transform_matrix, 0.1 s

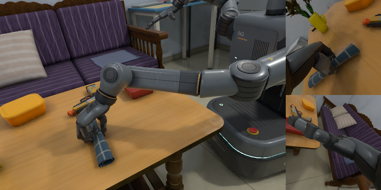R 365 -385 647, 9 -2 -100, 94 -34 9, 96, tips 125 9 36, 33 143 96, 6 153 101, -22 144 97. L 811 139 467, 1 0 -100, -99 -17 -1, 24, tips 17 -23 123, 25 -64 124, 6 -63 125, -13 -40 67. Base. Camera 720 625 862, -15 -85 -50, -96 24 -11
right matrix: 0.343 0.936 0.086 0.365 0.939 -0.342 -0.025 -0.385 0.006 0.089 -0.996 0.647; gripper: 0.096; thumb: 0.125 0.009 0.036; index: 0.033 0.143 0.096; middle: 0.006 0.153 0.101; ring: -0.022 0.144 0.097
left matrix: 0.169 -0.985 0.011 0.811 -0.986 -0.169 0.003 0.139 -0.001 -0.012 -1.000 0.467; gripper: 0.024; thumb: 0.017 -0.023 0.123; index: 0.025 -0.064 0.124; middle: 0.006 -0.063 0.125; ring: -0.013 -0.040 0.067
base: 0.000 0.000 0.000

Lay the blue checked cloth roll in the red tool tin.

right thumb: 0.125 0.010 0.036; index: 0.034 0.142 0.096
left matrix: 0.169 -0.985 0.012 0.811 -0.986 -0.169 0.003 0.139 -0.001 -0.013 -1.000 0.466; gripper: 0.003; thumb: 0.018 -0.036 0.121; index: 0.025 -0.057 0.123; middle: 0.006 -0.058 0.123; ring: -0.013 -0.040 0.065
